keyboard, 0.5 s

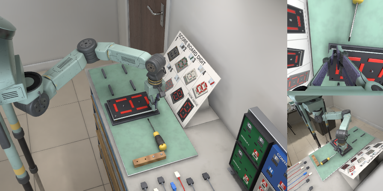R 54 1049 1088, 0 100 0, -91 0 -42, 7. Base. Camera 1115, 0 67 74, 100 0 0

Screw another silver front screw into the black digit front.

> a6 e50 z15
